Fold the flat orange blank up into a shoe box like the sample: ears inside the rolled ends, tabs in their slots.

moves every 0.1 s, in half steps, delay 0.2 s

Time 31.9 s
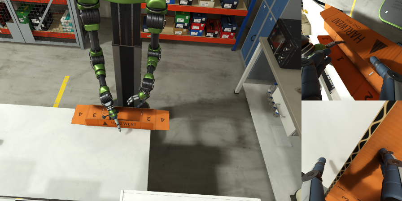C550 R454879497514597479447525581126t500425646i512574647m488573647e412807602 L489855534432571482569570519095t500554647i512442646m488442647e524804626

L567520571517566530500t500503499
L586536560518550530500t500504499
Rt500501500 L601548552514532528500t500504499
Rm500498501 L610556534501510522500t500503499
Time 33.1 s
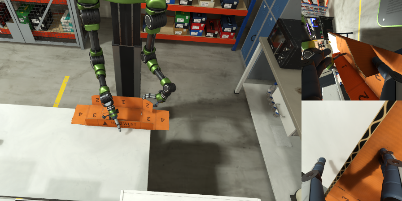C550 R454879497514597479447525581126t500425645i512574647m488574647e412807602 L512860538413550501550586488101t500560645i512442646m488442647e514806616

L372492484
Rm500498501 L386502511t500498501
Ri500495502 L410508523
Ri500496502 L444506520
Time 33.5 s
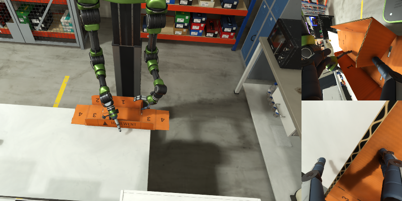C550 R454879497514597479447525581126t500425645i512573646m488574647e412807602 L493858533414551501550586488101t500560645i512442646m488442647e518806619

L471504512
hold
Ri500497501m500498500 Lt500499500
Rt500499500
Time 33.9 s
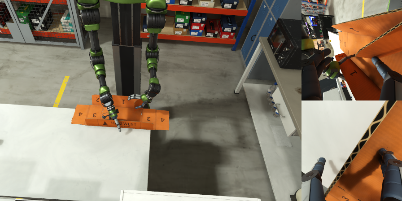C550 R454879497514597479447525581126t500425645i512573647m488574647e412807602 L486859536414550500550586488099t500559646i512442646m488442647e520805623

Ri500497502
hold
Rt500501501i500497502
Ri500497502m500500501 L495502497t500501500
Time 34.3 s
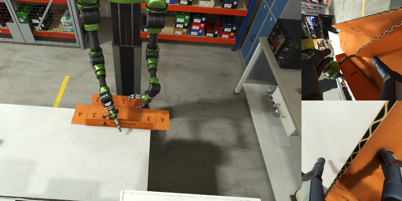C550 R454879496514597479447525581126t500424645i512573647m488573646e412807602 L486859536414550500550586488099t500558646i512442646m488442647e520805623

Ri500498501m500501500 L495502495
Lt500501499
Rm500501500
hold
Rt500501500m500502500
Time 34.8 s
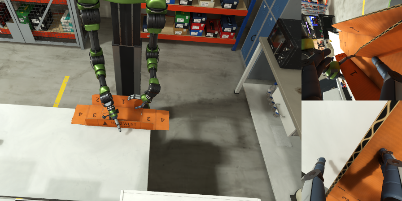C550 R454879496514597479447525581126t500425646i512574647m488573647e412807602 L486859535414550500550586488100t500559645i512442646m488442647e520805622

hold
Rm500502499 L507498495
Rt500500499 L526494484500502500500
L557490477t500500501
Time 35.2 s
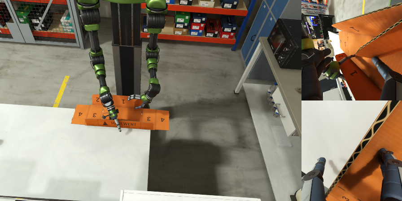C550 R454879496514597479447525581126t500426646i512574647m488573647e412807602 L486859535414550500550586488100t500559645i512442646m488442647e520805622

Ri500498501m500503499 L597492476
L628498489
L647506507
Rt500499500 L641514498
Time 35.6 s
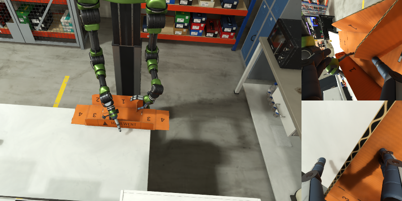C550 R454879496514597479447525581126t500425645i512574647m488573647e412807602 L496858532413550501549586487100t500559646i512442646m488442647e517806617

L623522460
L594528411
Rt500500501 L564528371
Rm500504498 L539526349
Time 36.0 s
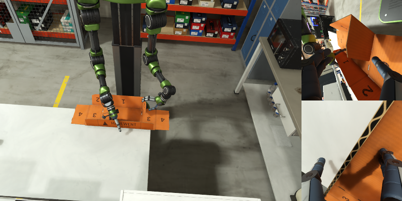C550 R454879496514597479447525581126t500424645i512574647m488573647e412807602 L518860530413549500549586488100t500559646i512442646m488442647e520807605

Rt500501501 L523520339
L509514343
L494508351
Rt500501500i500497501m500499501 L472504389
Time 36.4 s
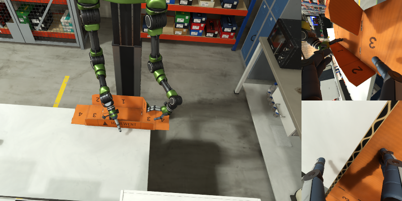C550 R454879496514597479447525581126t500424646i512574647m488575646e412807602 L526865506413549501549586488100t500559646i512442646m488442647e531805581

Rm500498501 L444500446
Rt500501500 L433498514
Rm500498501 L444496573
Rm500497501 L453494606
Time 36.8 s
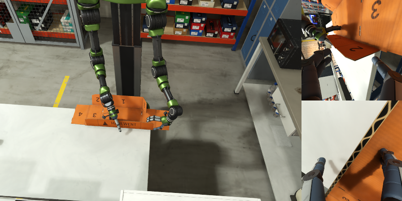C550 R454879496513597479447525581126t500425646i512575646m488576646e412807602 L522866489413550501549586488100t500559646i512442646m488442647e532801571

L448494617
L429496607
L404498589t500499500
Rm500497501 L387498559
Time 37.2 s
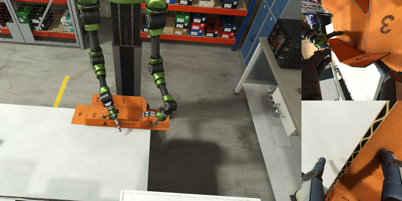C550 R454879496513597479447525581126t500425646i512573647m488575646e412807602 L513865505414551501550586487100t500560646i512442646m488442647e525807590

L375498530
Rt500499499 L372500496
L377502463
Ri500499501 L394502437
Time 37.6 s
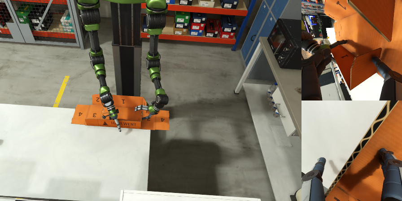C550 R454879496513597479447525581126t500425646i512573647m488574646e412807602 L496865514414551501550586487100t500560646i512442646m488442647e521807600

L417502419
L443502426t500498500
Rt500500501 L466502446
L487500480
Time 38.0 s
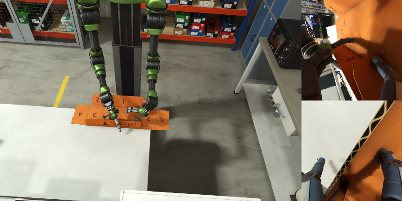C550 R454879496513597479447525581126t500424645i512573647m488574646e412807602 L479865504414550501550586487100t500560646i512442646m488442647e521807589

Rt500501501m500498502 L504498514
L527496545
L555496575
Rm500498501 L591496582t500501500
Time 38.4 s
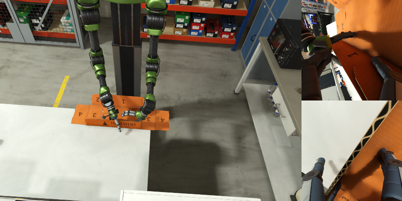C550 R454879496514597479447525581126t500424645i512574647m488574647e412807602 L477865501414550501550586488099t500558645i512442646m488442647e521806589

Rt500501500m500498500 L621496569
L644492542
L656488518
Ri500499500m500499500 L661486507502500498500
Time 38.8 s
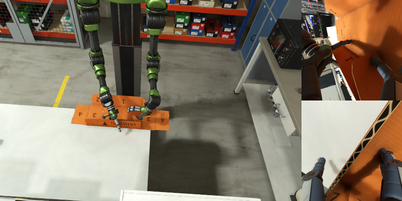C550 R454879496514597479447525581126t500425646i512573647m488573647e412807601 L492865513413550500550586488099t500559646i512442646m488442647e521807599

L664490512502496498500
L660498529505490493500
L657506548507482491500
Ri500499501 L649514565510472486500
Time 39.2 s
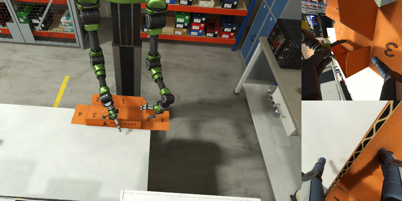C550 R454879496514597479447525581126t500426646i512574646m488574647e412807602 L518863515414550500550586489099t500559646i512442646m488442647e524807596

Rm500499501 L643520578512466484500
Rt500499500 L638526587512462482500
L634532589513460480500
L630542590513462480500
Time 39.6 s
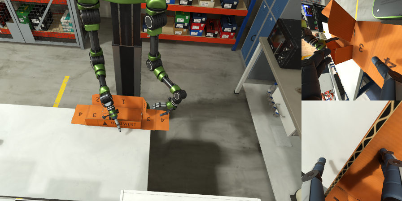C550 R454879496514597479447525581126t500425646i512574647m488574647e412807602 L542865525418556489556583501099t500559646i512442646m488442647e524807598

L628554586514466482500
L614576574510474486500
Rt500501500 L597604557507484491500
Ri500499500 L570630536
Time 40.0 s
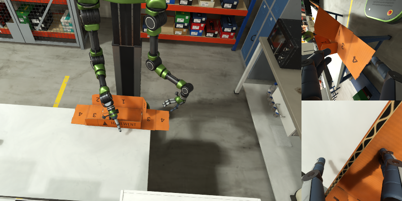C550 R454879496514597479447525581126t500424645i512574647m488574647e412807602 L563872539427564477562577518099t500559646i512442646m488442647e525807599

L541648518
L515638508
L496614503
Rm500500499 L490576499
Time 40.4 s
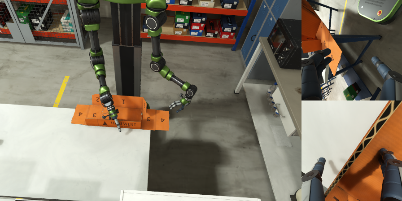C550 R454879496514597479447525581126t500425645i512574647m488573647e412807602 L574893545429566475562575523099t500559646i512442646m488442647e537806593

L492540499
hold
Rm500500501
Rm500500501 L498500500
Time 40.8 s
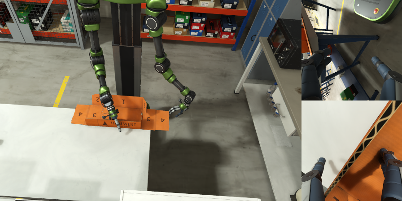C550 R454879496514597479447525581126t500425645i512574646m488574646e412807602 L573905545430566475562575523099t500559646i512442646m488442647e541804590

hold
Ri500499501 L494500499
L479504493
L462506487
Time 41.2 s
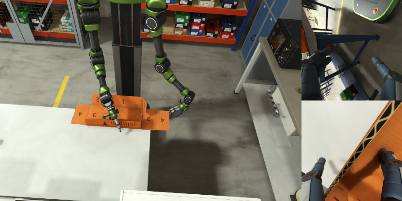C550 R454879496514597479447525581126t500425645i512574646m488574647e412807602 L574906545430567475563574523099t500559646i512442646m488442647e541804590

L451496481
Rt500500501 L449476481500500498500
Ri500498501 L461436485502502498500
L475400492505506495500
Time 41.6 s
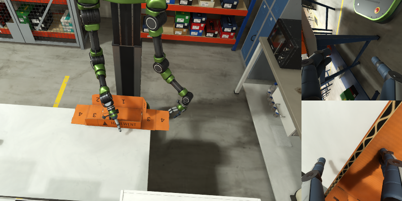C550 R454879496514597479447525581126t500425645i512574647m488574647e412807602 L567905542430567475563574523099t500559646i512442646m488442647e536806592

L481374495509510491500
Rt500501500 L477364495510516486500
L463362495512518484500
L450364493512520484500
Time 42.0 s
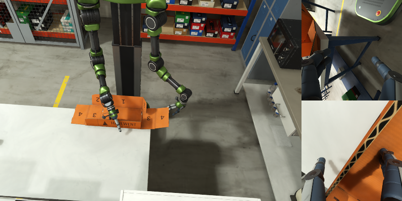C550 R454879496514597479447525581126t500425646i512575647m488574647e412807602 L564888541433571481568570523099t500559646i512443647m488442647e526807598

L434372493512518484500
L422380491512518484500
Rt500500499 L407392489512516484500
L395402489512516484500i500498500
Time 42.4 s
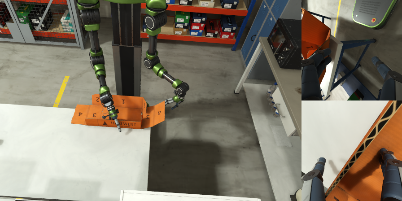C550 R454879496514597479447525581126t500425646i512574647m488574647e412807602 L555868540439579492577561520099t500559646i512443647m488442647e518807605

Ri500497501 L383416491510512482500
L376428492508508483500
L368446497504500483500
L367464505502490486500
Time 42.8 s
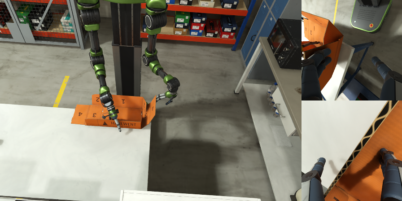C550 R454879496514597479447525581126t500425645i512574646m488574647e412807602 L538853538447585501584552517099t500559646i512443647m488442647e516807612

L375486514498472488500
L388504524495454493500
L414518535488436500500i500498499
Rt500500501 L435524538482426505500i500497499
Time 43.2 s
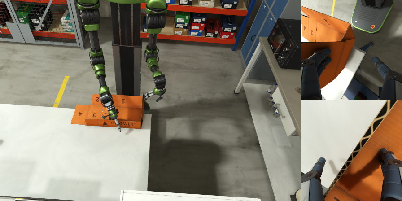C550 R454879496514597479447525581126t500425645i512574646m488574647e412807602 L518850539455589496585545527099t500559646i512443647m488442647e519805622

L451524538479424507500
Rt500500501 L457522535479426505500
L462518530480430501500i500495500
Ri500496502m500499501 L465516525482436499500i500495500
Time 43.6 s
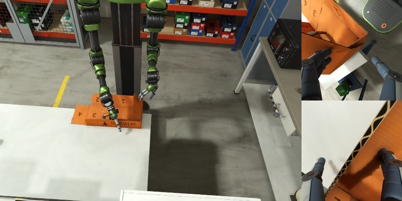C550 R454879496514597479447525581126t500424645i512575646m488575646e412807601 L509853545460586469568551553099t500559646i512444646m488442647e523800639

Rm500498501 L469514521483440496500i500495500
L470514517485444496500
L469514511488444498500i500498500
Rt500501500 L468512501490444499500
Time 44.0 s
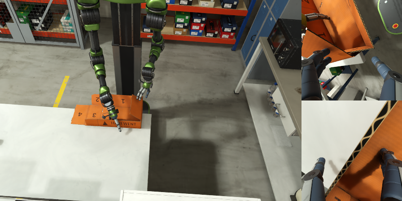C550 R454879496514597479447525581126t500424646i512575646m488575647e412807601 L504855548476582449547556568101t500559646i512439646m488442647e536795646

L469510482496452501500i500501500
Rt500501500i500495502 L472506462504462499500i500503500
Rm500497500 L477502443512478498500t500498501i500502501
L484500432516490496500t500493501i500505501m500504500
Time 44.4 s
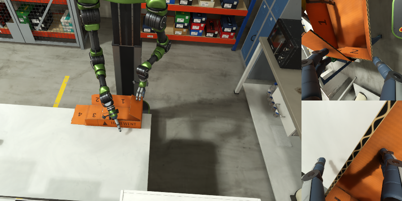C550 R454879496514597479446525581126t500425646i512575647m488575647e412807602 L500857547491580441527559576103t500560645i512438646m488442647e544796640

Rm500497501 L488502433514500496500t500489501i500508502m500507501
L491506439510506497500t500488501i500510502m500508501
Ri500495502m500499501 L492512459506512497500t500493500i500506501m500504500
L495518477504518497500i500504500m500502500
